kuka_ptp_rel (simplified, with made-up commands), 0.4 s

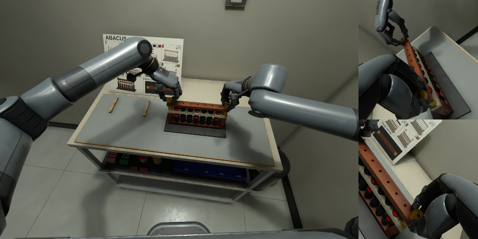R joints 41 80 -55 127 46 -56 56, 552 -206 179, 0 0 -100, 97 22 0, 17, tips 17 30 123, 25 62 124, 6 64 125, -14 42 57. L joints 62 42 -53 87 99 -71 -47, 589 28 180, 1 0 -100, 11 99 0, 16, tips 18 -31 123, 25 -63 124, 6 -64 124, -13 -42 57. Torso joints 687. Camera 125 -2 635, 62 -2 -79, -3 -100 0

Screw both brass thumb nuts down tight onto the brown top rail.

R: PTP_REL {A1 3.04, A2 -12.25, A3 -1.75, A4 -1.83, A5 -9.92, A6 -30.31, A7 33.56}
R: GRIP(1.6)
L: PTP_REL {A1 8.94, A2 -13.68, A3 -0.45, A4 -24.32, A5 6.35, A6 -23.59, A7 -37.19}
L: GRIP(1.8)
SET_torso({t1 -1.1})
